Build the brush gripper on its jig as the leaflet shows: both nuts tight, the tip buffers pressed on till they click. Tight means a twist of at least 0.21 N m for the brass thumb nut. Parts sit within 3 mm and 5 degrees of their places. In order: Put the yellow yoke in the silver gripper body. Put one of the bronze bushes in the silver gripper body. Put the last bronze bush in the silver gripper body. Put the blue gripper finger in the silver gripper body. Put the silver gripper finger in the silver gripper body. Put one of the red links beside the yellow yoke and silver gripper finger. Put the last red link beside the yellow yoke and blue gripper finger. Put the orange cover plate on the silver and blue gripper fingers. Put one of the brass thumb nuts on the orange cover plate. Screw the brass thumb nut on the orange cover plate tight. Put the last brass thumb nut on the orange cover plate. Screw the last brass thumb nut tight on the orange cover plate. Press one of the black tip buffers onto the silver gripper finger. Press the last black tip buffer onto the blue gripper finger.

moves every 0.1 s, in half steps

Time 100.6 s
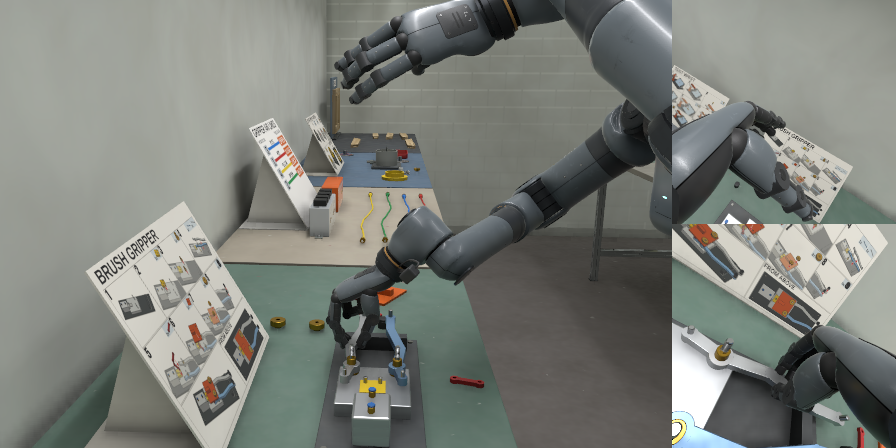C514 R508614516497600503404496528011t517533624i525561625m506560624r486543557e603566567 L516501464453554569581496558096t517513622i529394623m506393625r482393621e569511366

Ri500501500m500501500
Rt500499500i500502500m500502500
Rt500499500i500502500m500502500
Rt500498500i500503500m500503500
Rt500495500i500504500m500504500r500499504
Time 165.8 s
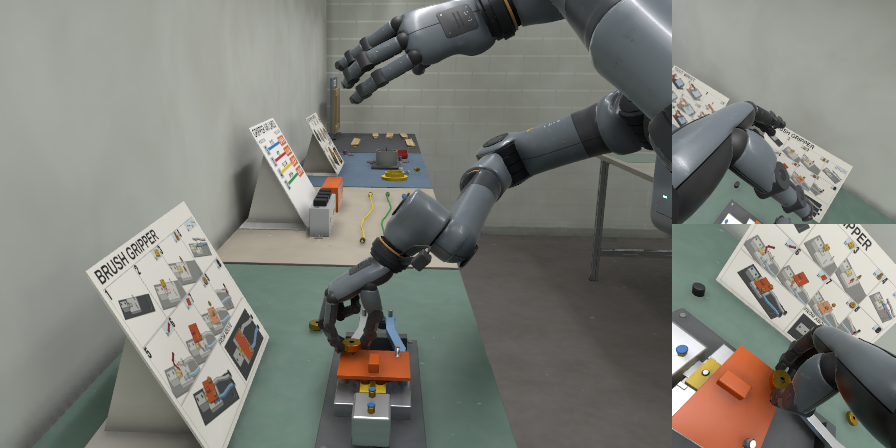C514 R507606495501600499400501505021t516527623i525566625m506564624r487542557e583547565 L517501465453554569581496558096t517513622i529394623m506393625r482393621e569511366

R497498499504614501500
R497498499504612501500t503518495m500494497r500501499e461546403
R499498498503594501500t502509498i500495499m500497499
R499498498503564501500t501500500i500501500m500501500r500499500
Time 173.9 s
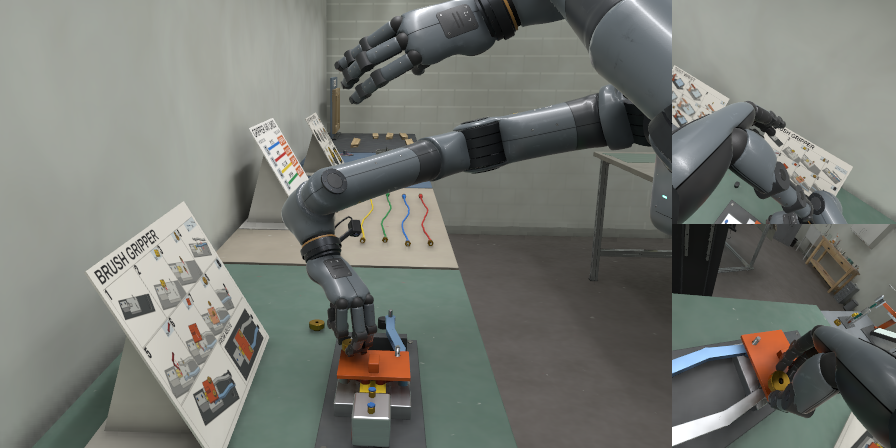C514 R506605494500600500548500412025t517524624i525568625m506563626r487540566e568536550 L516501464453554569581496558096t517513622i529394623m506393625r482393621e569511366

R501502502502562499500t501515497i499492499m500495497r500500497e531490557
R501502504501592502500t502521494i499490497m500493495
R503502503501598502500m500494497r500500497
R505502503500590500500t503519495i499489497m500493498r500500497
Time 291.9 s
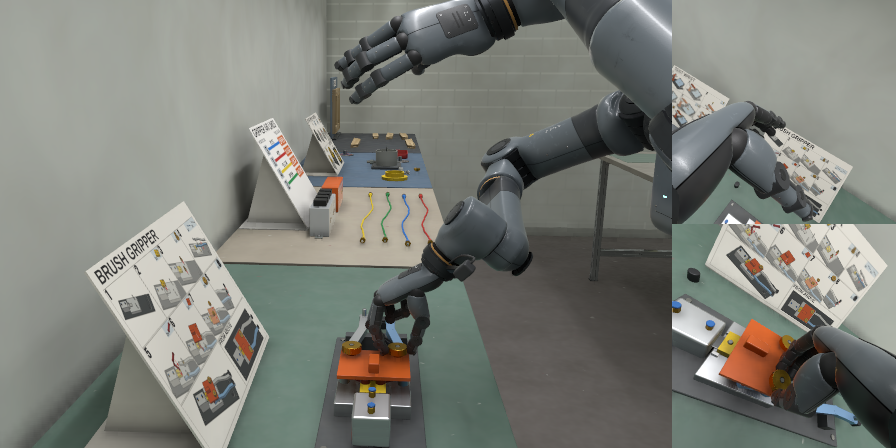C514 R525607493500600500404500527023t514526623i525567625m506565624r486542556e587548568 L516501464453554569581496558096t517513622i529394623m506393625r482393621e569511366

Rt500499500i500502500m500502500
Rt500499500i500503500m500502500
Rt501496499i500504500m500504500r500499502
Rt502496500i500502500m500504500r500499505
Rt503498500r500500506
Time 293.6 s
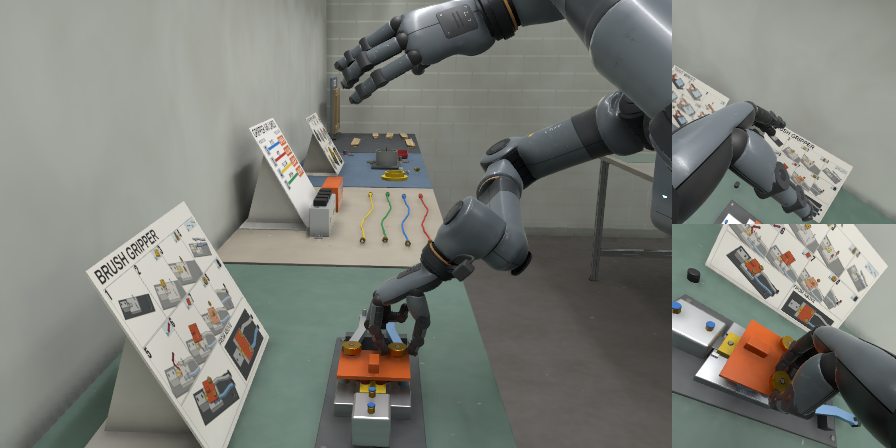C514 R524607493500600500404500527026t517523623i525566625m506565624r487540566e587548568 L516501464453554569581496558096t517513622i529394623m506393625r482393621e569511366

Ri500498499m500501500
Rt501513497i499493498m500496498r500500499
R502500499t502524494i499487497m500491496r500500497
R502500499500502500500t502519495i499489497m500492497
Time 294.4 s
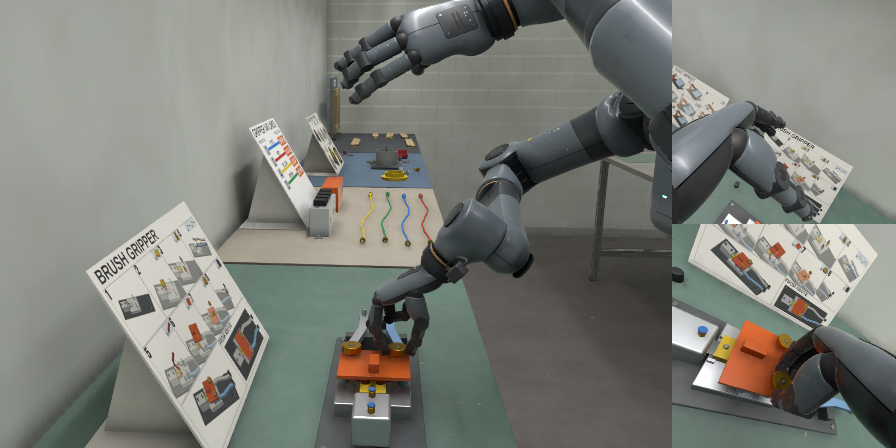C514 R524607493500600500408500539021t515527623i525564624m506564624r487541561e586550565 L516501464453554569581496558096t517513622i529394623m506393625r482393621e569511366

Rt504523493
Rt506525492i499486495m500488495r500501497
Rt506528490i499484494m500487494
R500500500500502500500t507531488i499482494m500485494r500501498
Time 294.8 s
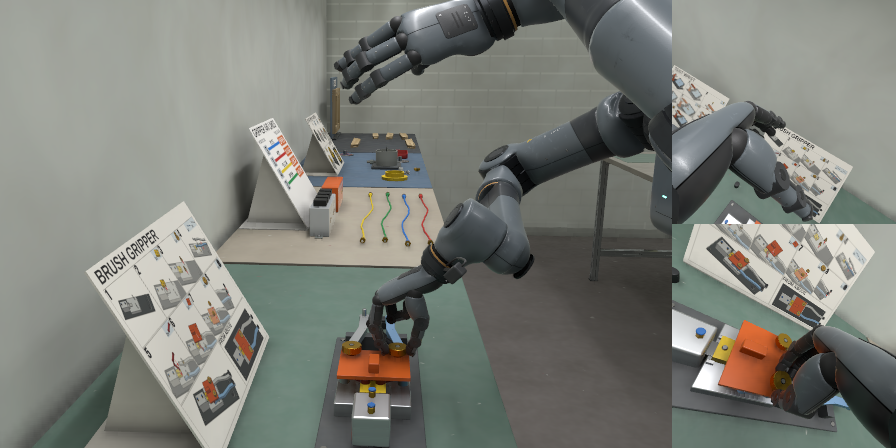C514 R524607493500600500408500540021t515527623i525564624m506564624r487541558e585551565 L516501464453554569581496558096t517513622i529394623m506393625r482393621e569511366

R500500500500514500500r500501498
R500498500500524500500m500486494r500501499e488510481
R502500499500520500500
hold
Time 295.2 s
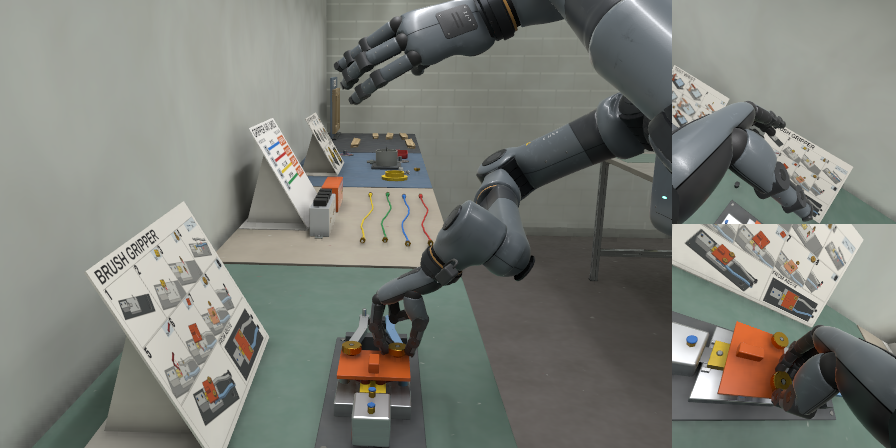C514 R524607493500600500414500551020t514527623i525564625m506564624r486542557e584553562 L516501464453554569581496558096t517513622i529394623m506393625r482393621e569511366

hold
hold
R503500501499514498500
R503500501501526497500
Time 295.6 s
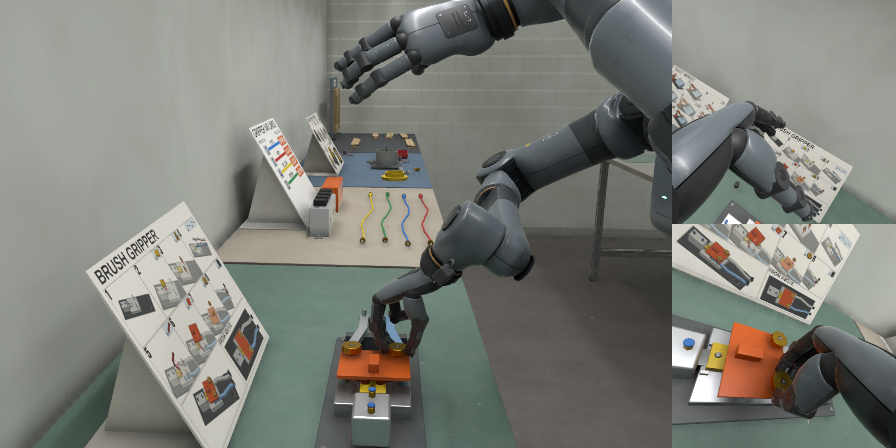C514 R524607493500600499417500556020t514527623i525564625m506564624r486542557e584553561 L516501464453554569581496558096t517513622i529394623m506393625r482393621e569511366

R503500501502520499500
Rt509531488
hold
hold
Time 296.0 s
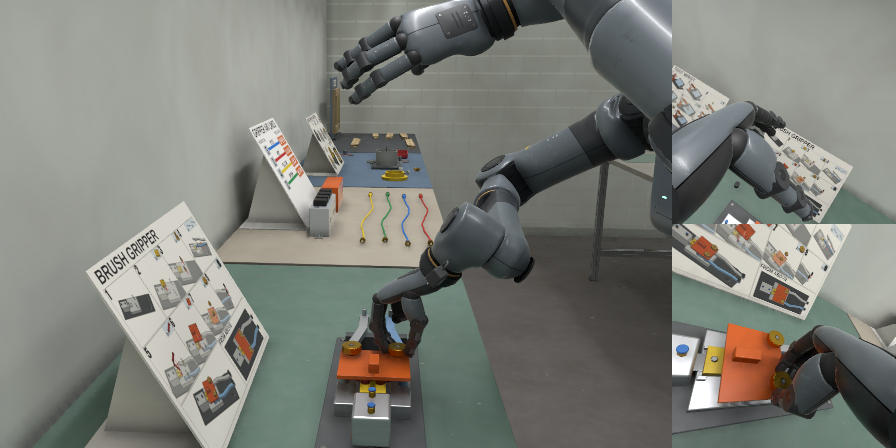C514 R524607493500600500421500561020t515527623i525564625m506564624r486542557e583555559 L516501464453554569581496558096t517513622i529394623m506393625r482393621e569511366

R502500499500516500500
R502500499500530500500
R502500499499524498500
hold
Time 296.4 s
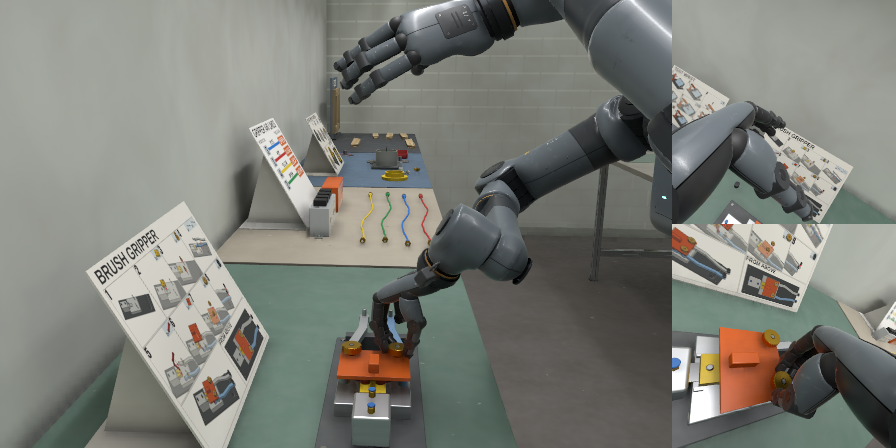C514 R524607493500600500430500571020t516527623i525564625m506564624r486542557e582558556 L516501464453554569581496558096t517513622i529394623m506393625r482393621e569511366

R503498501500502500500
hold
R503500501500504500500
R503500501500516500500e494502487
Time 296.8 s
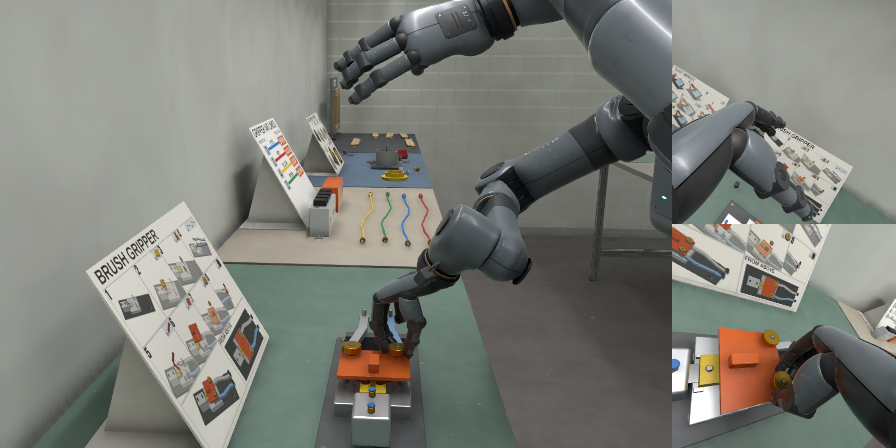C514 R524607493500600500431500573020t516527623i525564625m506564624r486542557e582558556 L516501464453554569581496558096t517513622i529394623m506393625r482393621e569511366

R503498501500528500500
R502498499500522500500
hold
R503498501500504500500
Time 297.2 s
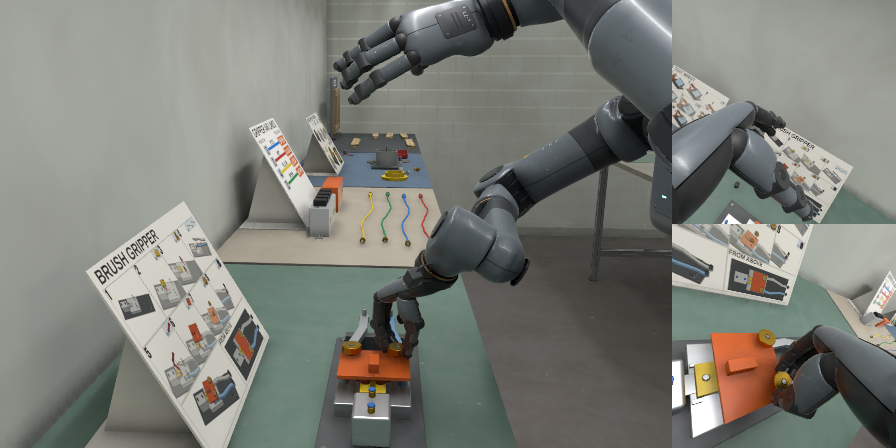C514 R524607493500600500440500580020t515527623i525564625m506564624r486542557e581559553 L516501464453554569581496558096t517513622i529394623m506393625r482393621e569511366

hold
R503498501500504500500
R503498501499518498500t510531488i498482493
R503498501499530498500e485496480
R503498501502522499500
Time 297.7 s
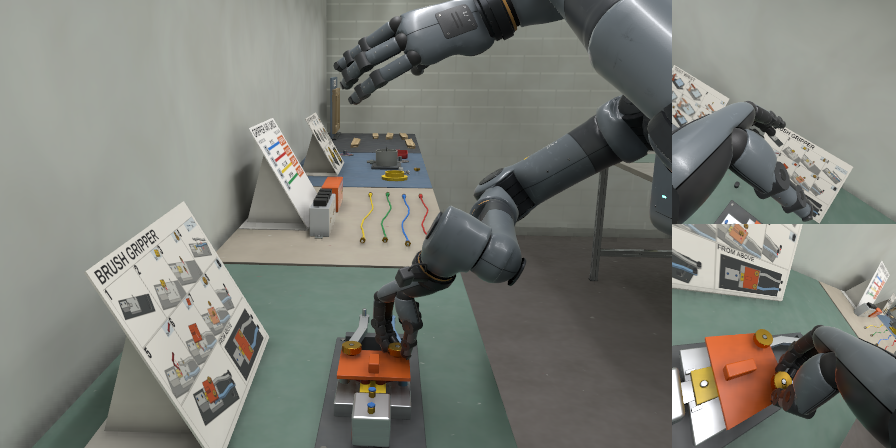C514 R524607493500600499449501586021t516527623i525564624m506565624r486542557e580559550 L516501464453554569581496558096t517513622i529394623m506393625r482393621e569511366

hold
R503498501500504500500
hold
Rt507524492i499487495m500488495
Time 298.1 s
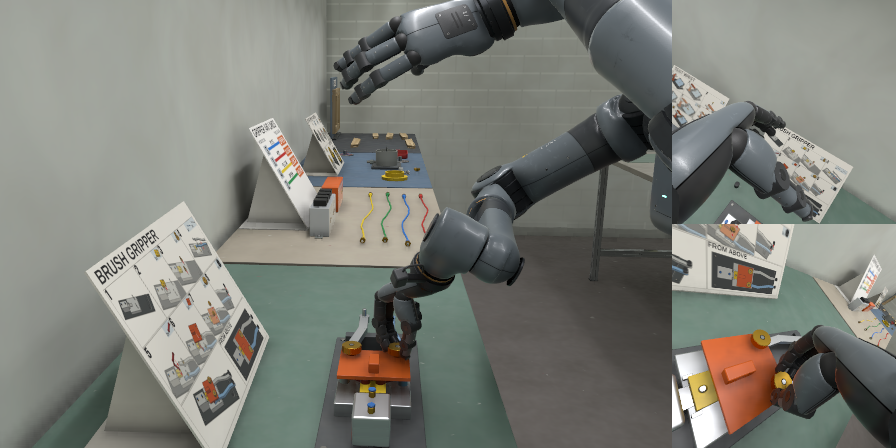C514 R524607493500600500452500588021t516527623i525563624m506564624r486542557e579559550 L516501464453554569581496558096t517513622i529394623m506393625r482393621e569511366

Rt502508499i500495499m500496499
Rt500499500i500501500m500501500
Rt500499500i500501500m500501500
Rt501499500i500502500m500502500
R502500499t501498500i500502500m500502500
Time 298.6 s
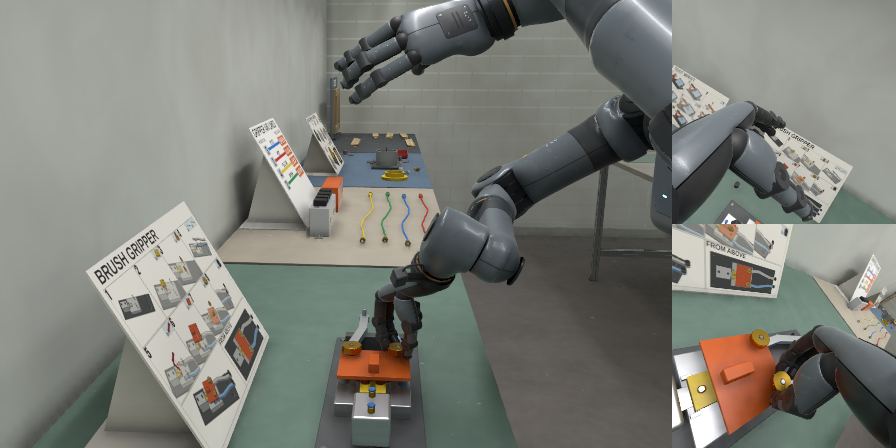C514 R524607493500600500452500588026t516524623i525567625m506567625r486542557e579559550 L516501464453554569581496558096t517513622i529394623m506393625r482393621e569511366

Rt500496500i500503500m500504500
Rm500503500
Rt500498500
Rt501500500i500501500r500499504
Rt501501500i500501500r500498506
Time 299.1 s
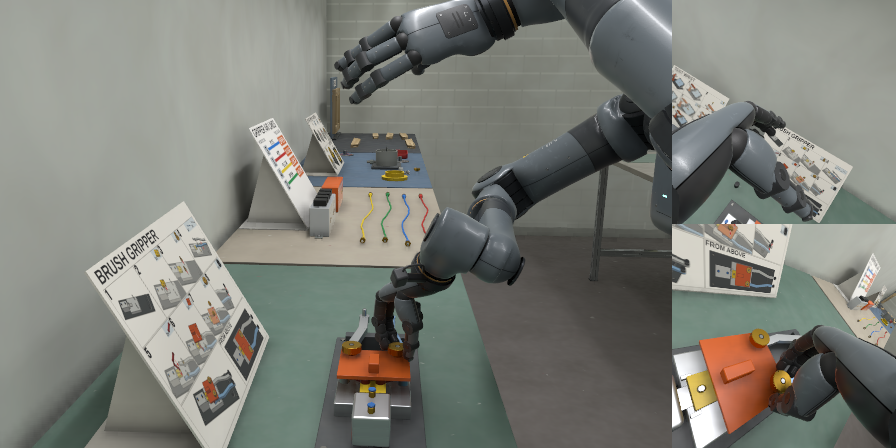C514 R524607493500600500453500588032t516521623i526569625m506570625r487542557e579559549 L516501464453554569581496558096t517513622i529394623m506393625r482393621e569511366

Rr500498507
Rt500501500r500499505
Rr500500504
Rt500501500
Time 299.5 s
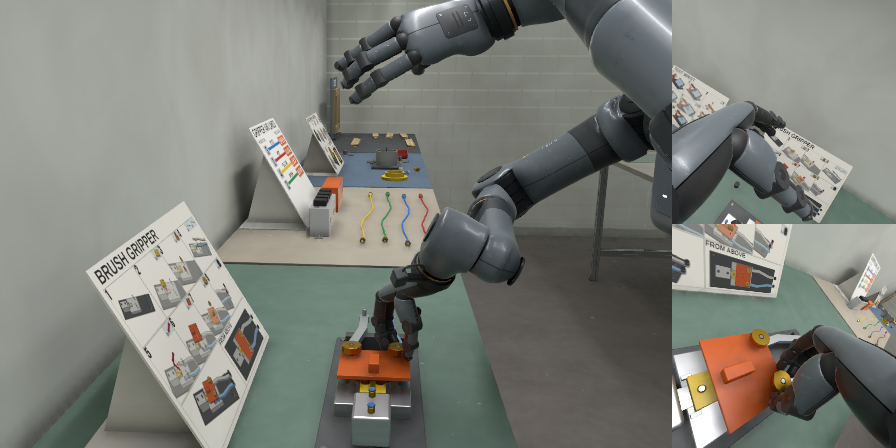C514 R524607493500600500453500588032t516522623i526570625m506570625r487540565e579559549 L516501464453554569581496558096t517513622i529394623m506393625r482393621e569511366

R500496500t500499500i500501500m500502500e494492502
R500482500t500499500r500500501e484474509
R497468499499498503500i500501500e478458511
R487470487497492511500e481466506
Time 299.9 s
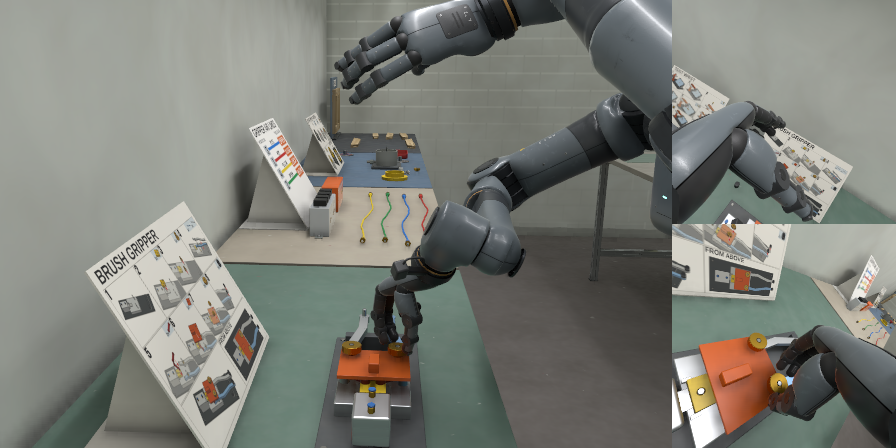C514 R524603492499600499452500588033t516522623i526571625m506572625r487540567e576554551 L516501464453554569581496558096t517513622i529394623m506393625r482393621e569511366

R476478472495488523500e487480500
R470488459494482527500
R464494455495478529500
R463500455495474529500
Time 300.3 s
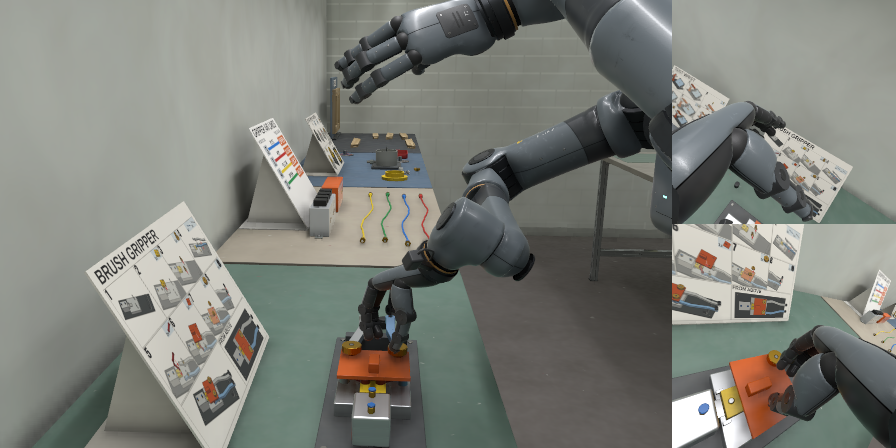C514 R517600485482598495442493581034t516522623i526571625m506572625r487540567e574551550 L516501464453554569581496558096t517513622i529394623m506393625r482393621e569511366

R461500456497472528500
R461500458499470523500
R463500457502468520500
R463500457505464515500
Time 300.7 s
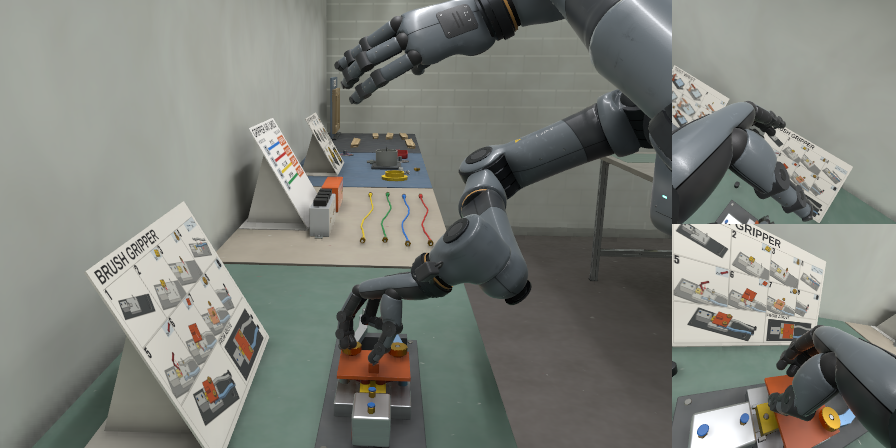C514 R508600475466594489428482567034t516522623i526571625m506572625r487540567e572550548 L516501464453554569581496558096t517513622i529394623m506393625r482393621e569511366

R464502459508464512500e487482492
R464500461509464510500e484476490
R465500463511462507500e486480490
R465500463511462507500e489484491
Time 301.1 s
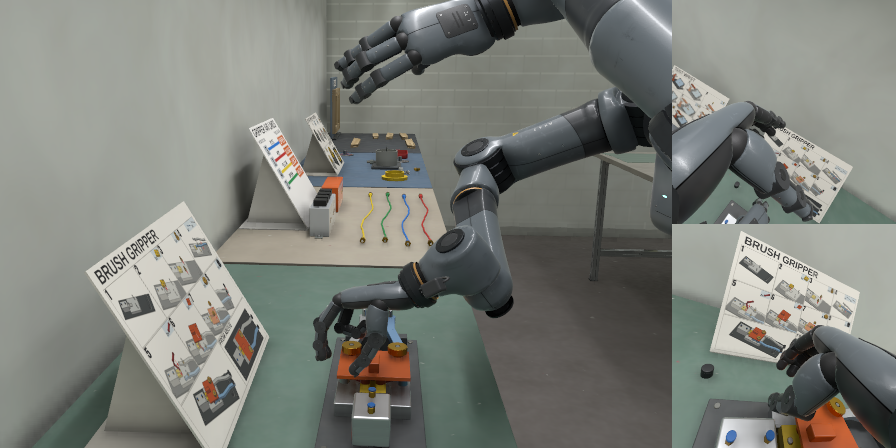C514 R500600466464592486414473544034t516522623i526571625m506572625r487540567e569545545 L516501464453554569581496558096t517513622i529394623m506393625r482393621e569511366

R465502463511464507500e487484487
R462500462512464505500e484478484
R461500458513464502500e483476480
R459500457514464498500
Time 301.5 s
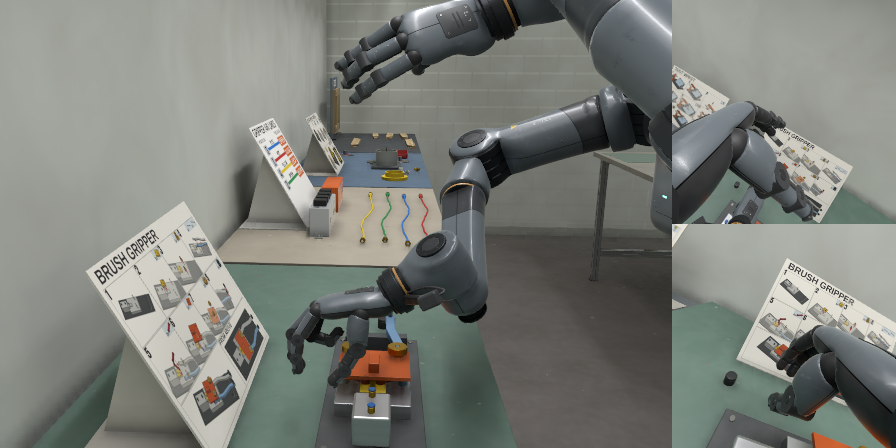C514 R492600458464592485407467517034t516522623i526571625m506572625r487540567e565541541 L516501464453554569581496558096t517513622i529394623m506393625r482393621e569511366

R457504457516466491500
R457508457518470484500
R457514457519472479500
R459522458517474476500
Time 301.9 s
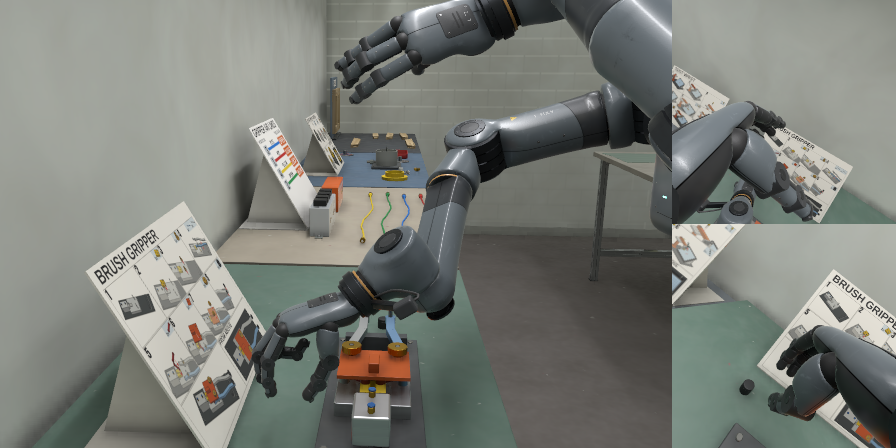C514 R484602449478597490403477491034t516522623i526571625m506572625r487540567e561536531 L516501464453554569581496558096t517513622i529394623m506393625r482393621e569511366

R463528464517478474500
R475534474515484474500e493484427
R484536484512488477500e501494437
R493530492506492486500e500504454
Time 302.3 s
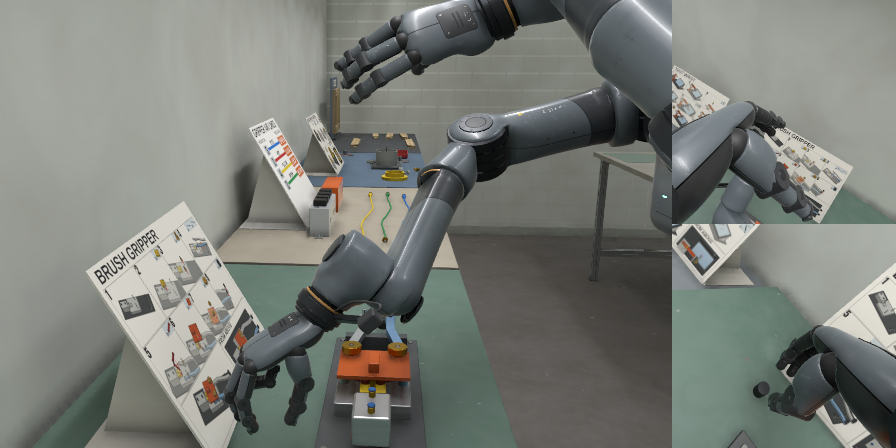C514 R478610443497600499403497477034t516522623i526571625m506572625r487540567e559533515 L516501464453554569581496558096t517513622i529394623m506393625r482393621e569511366

R499524496504496492500
R500514500501498497500
hold
hold
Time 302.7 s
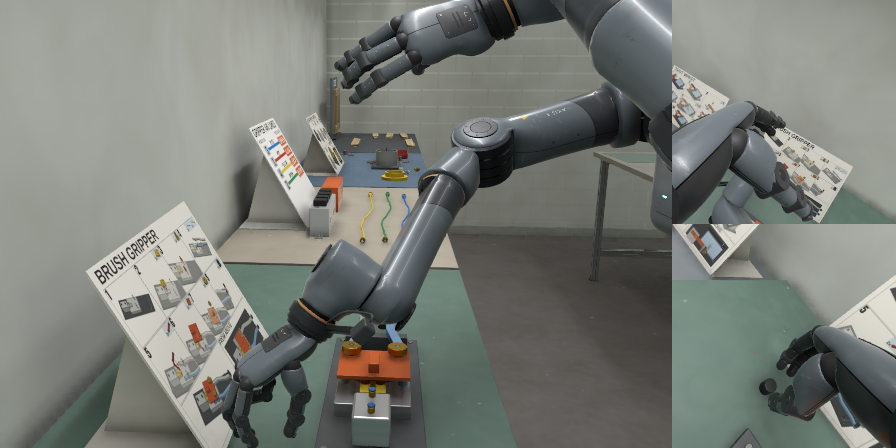C514 R478613443500600500403500474034t516522623i526571625m506572625r487540567e559535512 L516501464453554569581496558096t517513622i529394623m506393625r482393621e569511366

hold
R500506500
R499512498
R501516497
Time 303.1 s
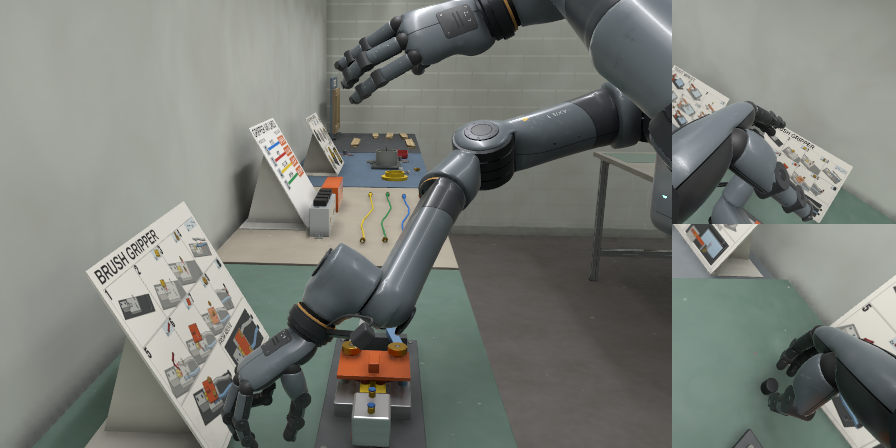C514 R478615442500600500403500474034t516522623i526571625m506572625r487540567e560535511 L516501464453554569581496558096t517513622i529394623m506393625r482393621e569511366

R501518497
R501522497
R500522500
R500518500
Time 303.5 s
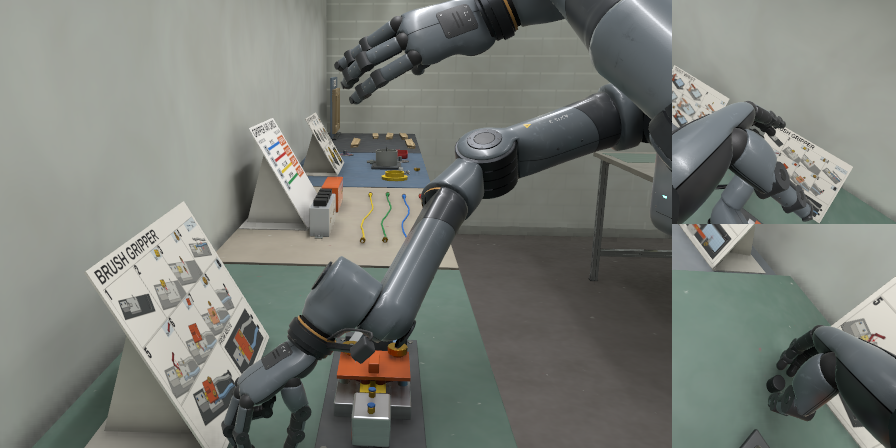C514 R478619442500600500403500475034t516522623i526571625m506572625r487540567e561538509 L516501464453554569581496558096t517513622i529394623m506393625r482393621e569511366

R500514500
R500510500
R500506500
hold
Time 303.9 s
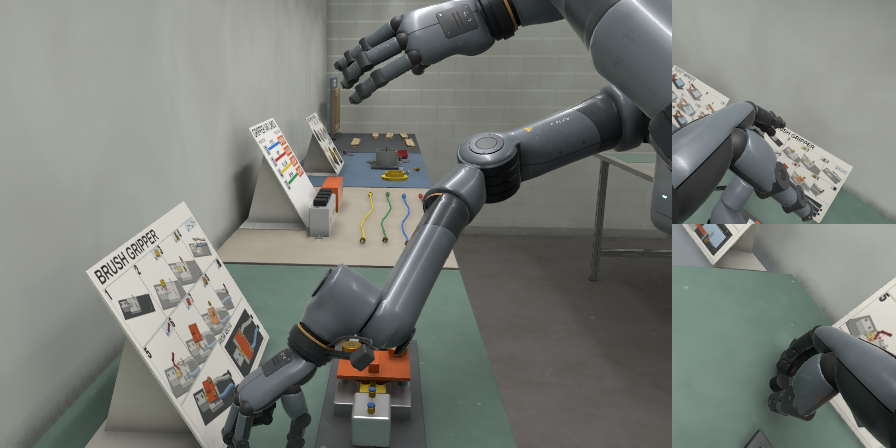C514 R478621442500600500403500475034t516522623i526571625m506572625r487540567e561540508 L516501464453554569581496558096t517513622i529394623m506393625r482393621e569511366

hold
Rt500503500i500496500m500497500
R501500502t500505500i499494500m500495500
Rm500495500
R500500500t500504500i499494500m500495500
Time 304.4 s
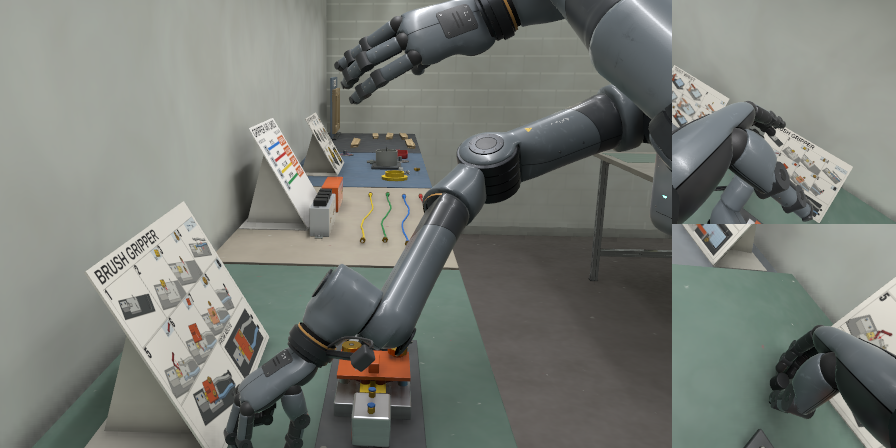C514 R478621442500600500403500475025t517526623i525566625m506568625r487540567e561540508 L516501464453554569581496558096t517513622i529394623m506393625r482393621e569511366

Rt500503500i499494500m500495500
Rt500503500i499494500m500495500
Rt500503500i499493500m500495500
Rt500499500i500498499m500495500
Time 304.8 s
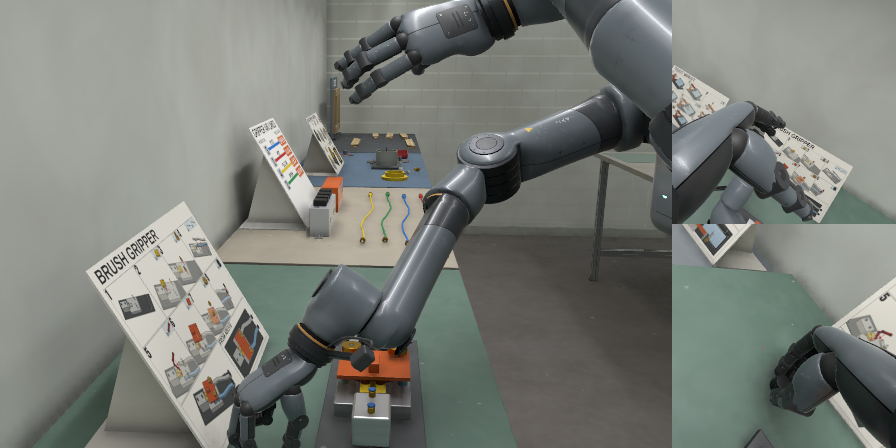C514 R478621442500600500403500475017t516528624i525561626m506562625r487540567e561540508 L516501464453554569581496558096t517513622i529394623m506393625r482393621e569511366

Rm500495500
Ri500500499m500494500
Rt501507499i500495499m500498499
Rt502518496i499491498m500495497r500500497
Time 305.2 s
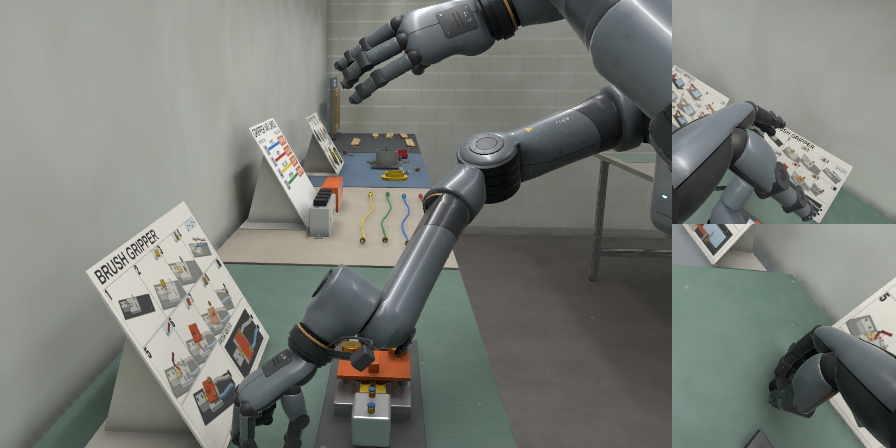C514 R478621442500600500403500475016t516526624i525559624m506558625r487540567e561540508 L516501464453554569581496558096t517513622i529394623m506393625r482393621e569511366

hold
Rt502518495i499491497m500493496r500500497
Rt502519494i499489496m500492496r500500497
R500498500r500500497
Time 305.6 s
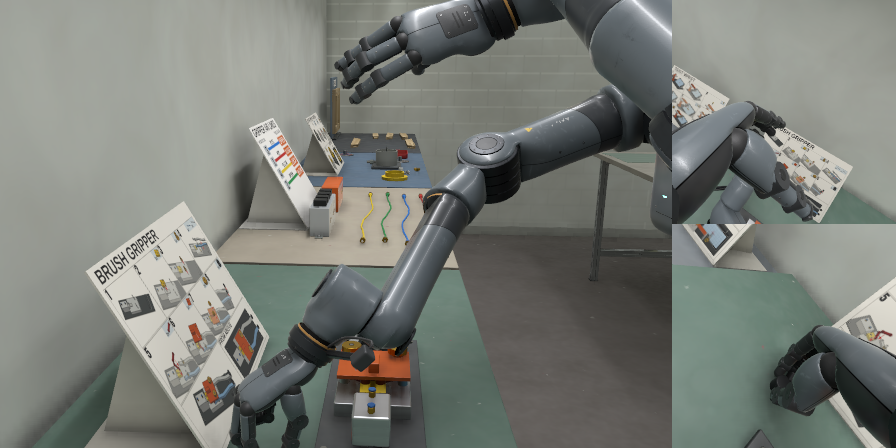C514 R478621442500600500403500475013t517529623i525559625m506558624r487540563e561540508 L516501464453554569581496558096t517513622i529394623m506393625r482393621e569511366

R500484500t502519494r500500497
R501468502499500503500t502520494i499488496r500500497
R502448508495500512500m500491496
R507432517490500520500t502521493i499488495r500501497
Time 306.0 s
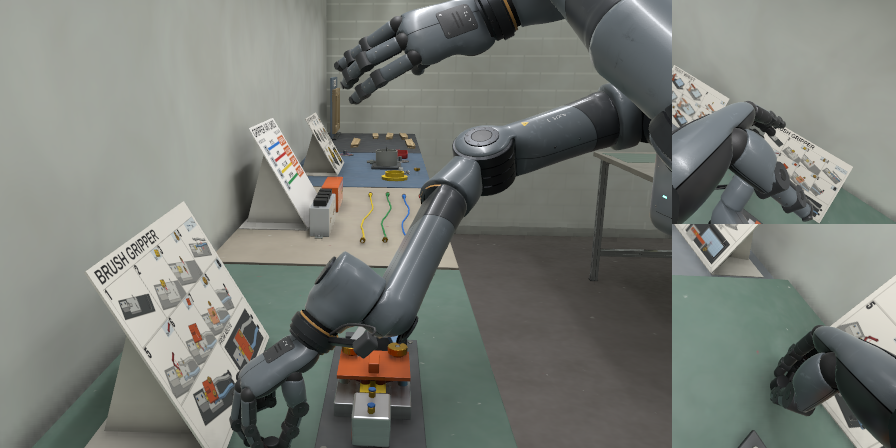C514 R478615442497600499403496474013t516529623i525558625m506558624r487540559e560537514 L516501464453554569581496558096t517513622i529394623m506393625r482393621e569511366

R514422537486500528500t502522492i499487495m500491495e496470606
R523426558484500530500t503525491i499486494m500489494e509478621
R531446578488500529500r500501499e525494624
R538468593491500526500m500489495e538508620
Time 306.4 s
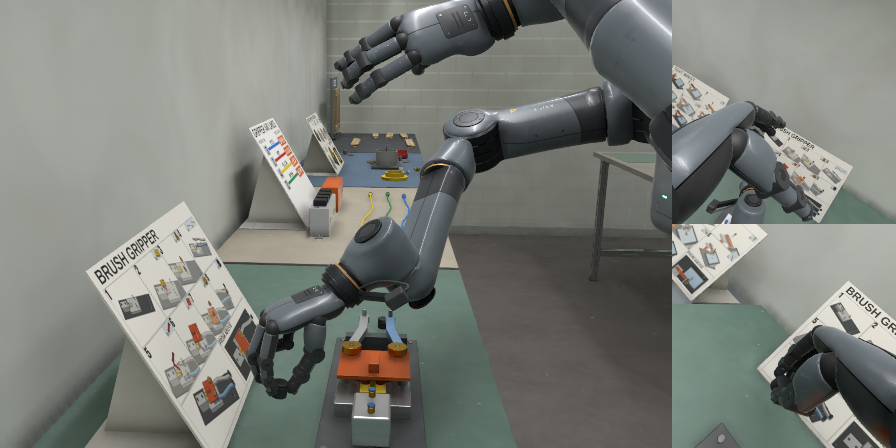C514 R482599453475596490407473476012t516529623i524558625m506558624r487542557e562533538 L516501464453554569581496558096t517513622i529394623m506393625r482393621e569511366

R539488601495500523500r500501499e548510611
R539498603497500518500e553508599
R537502602501500510500e553498586
R537504602504502505500e555488579
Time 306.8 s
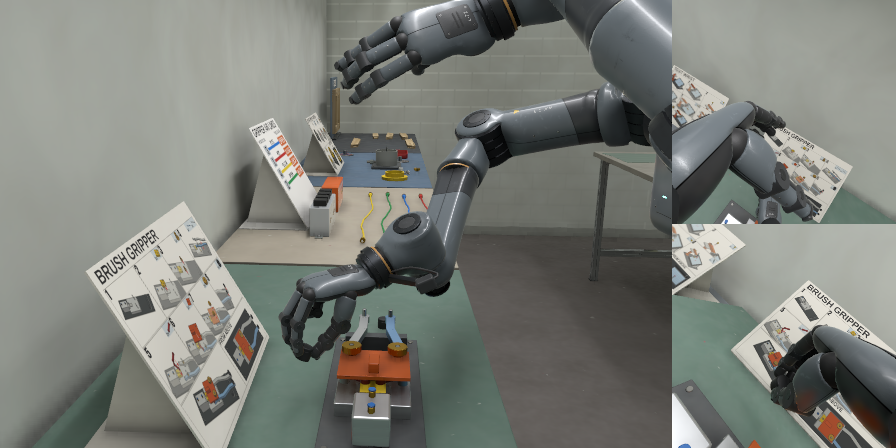C514 R490597475462592489411461477012t516529623i524558625m506558624r486543556e573534559 L516501465453554569581496558096t517513622i529394623m506393625r482393621e569511366

R535502602506502500500e554478571
R536504604508502498500e557470568
R535502602508502498500e557466559
R535502602509502495500e559462554
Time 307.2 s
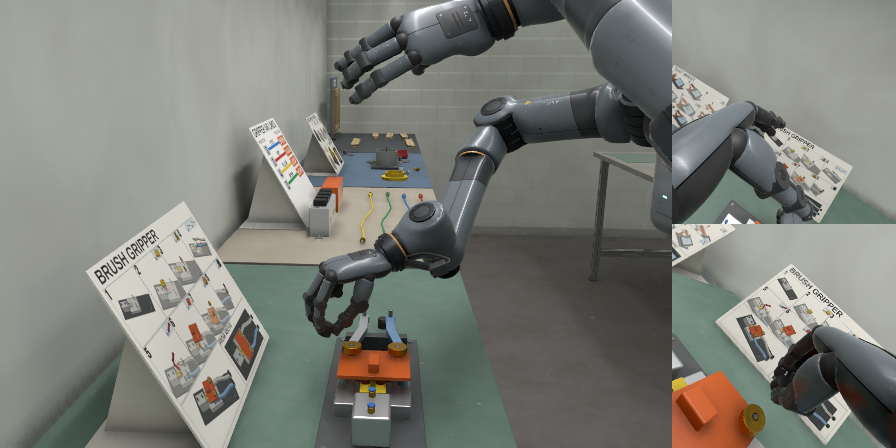C514 R498598497462592494411461476012t516529623i524558625m506558624r486543556e585528574 L516501464453554569581496558096t517513622i529394623m506393625r482393621e569511366

R535502602510500491500e560458548
R535502602508500487500e557454540
R532500601507502481500e555444533 Le500498500
R530498602507502475500
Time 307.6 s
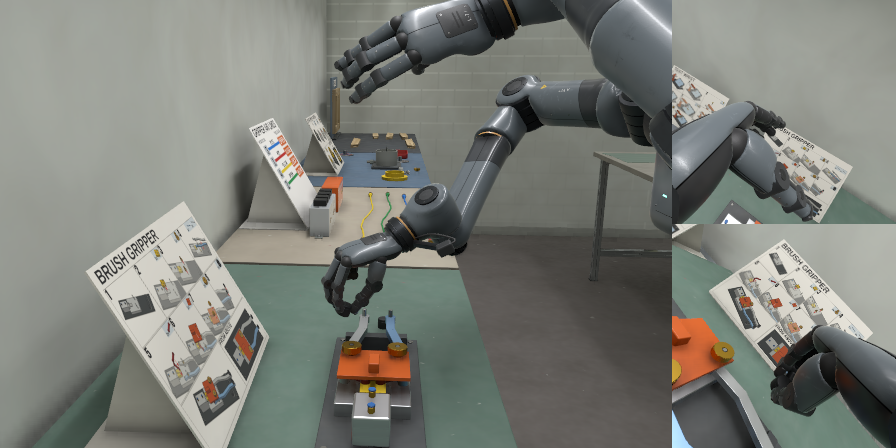C514 R506598519470595500408471475012t516529623i524558625m506558624r486543556e597518583 L516501465453554569581496558096t517513622i529394623m506393625r482393621e569511366

R530502602505500471500
R530504600503500470500
R526514588501500470500
R521522571498500473500
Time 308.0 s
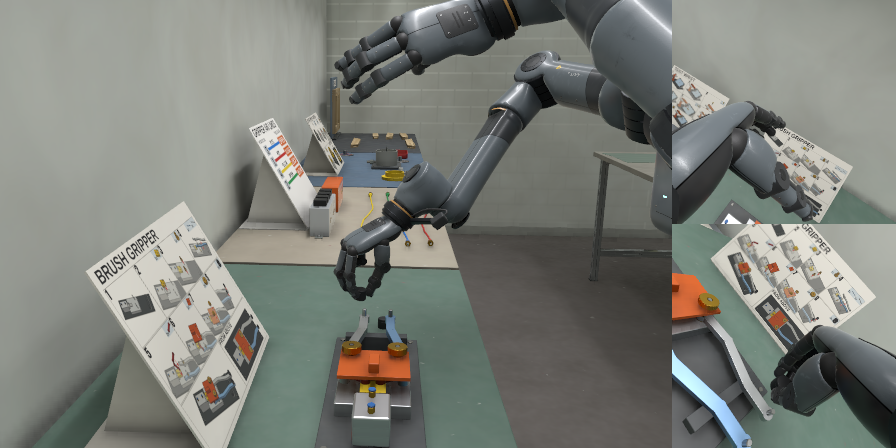C514 R513599540491600501404491474012t516529623i524558625m506558624r486543556e606507585 L517501464453554569581496558096t517513622i529394623m506393625r482393621e569511366

R513526542498500482500
R506526519501500489500
R502518506
hold
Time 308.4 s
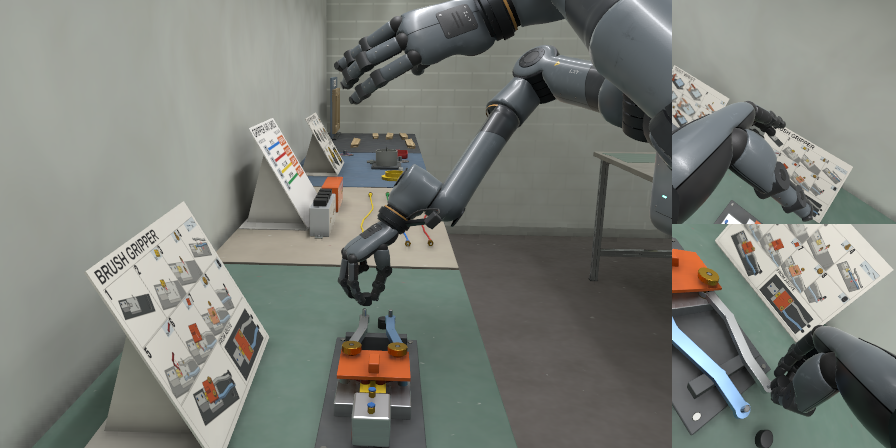C514 R515604546500600500403500474012t516529623i524558625m506558624r486543556e604506585 L516501464453554569581496558096t517513622i529394623m506393625r482393621e569511366

hold
hold
hold
R499502496496502501500
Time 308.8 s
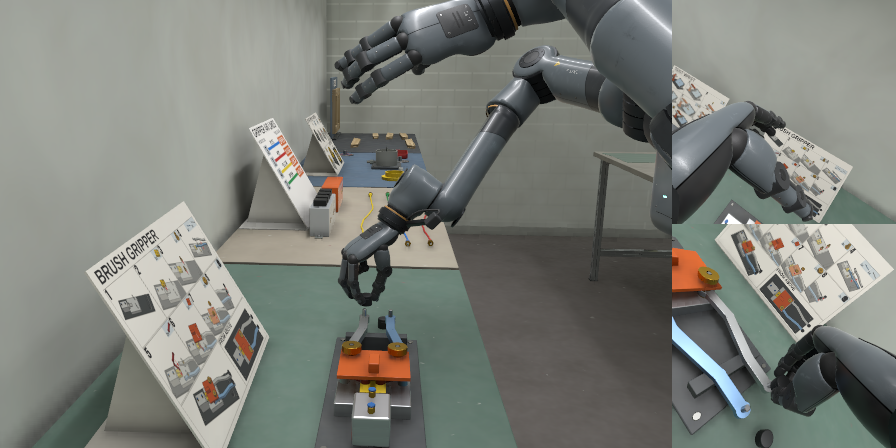C514 R515604546500600500403500474012t516529623i524558625m506558624r486543556e604506585 L516501464453554569581496558096t517513622i529394623m506393625r482393621e569511366

R498504494493502504500
R499504496494502506500
R497502497494502506500
hold
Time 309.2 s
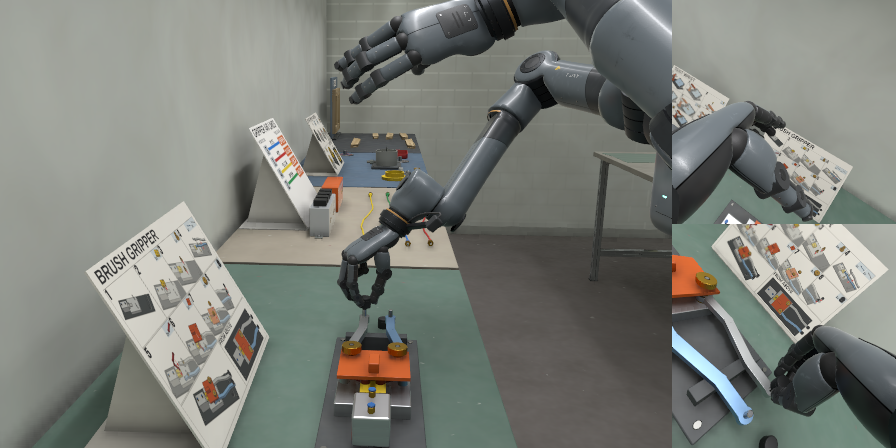C514 R515605544496600496403496476012t516529623i524558625m506558624r486543556e606508585 L516501464453554569581496558096t517513622i529394623m506393625r482393621e569511366

R499500498
hold
hold
hold
R501500502500498500500t504525491i499485494m500490495
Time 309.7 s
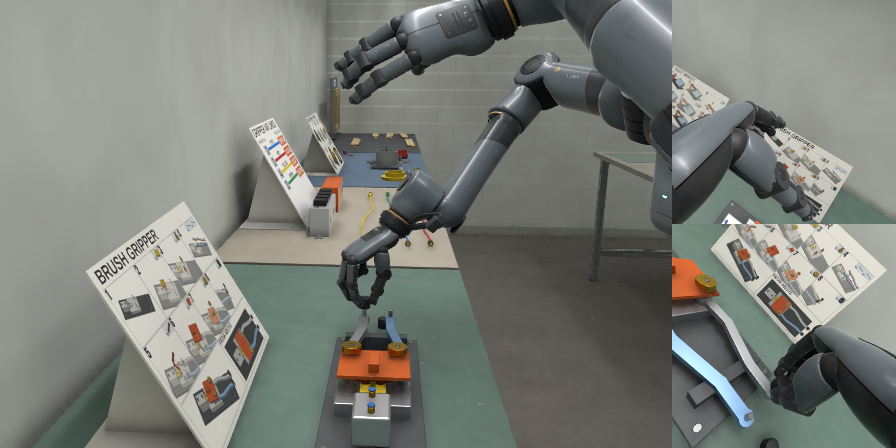C514 R515605544496600495403495476012t516529623i524558625m506558624r486543556e606509586 L516501464453554569581496558096t517513622i529394623m506393625r482393621e569511366

hold
R501500502
R503500501
hold
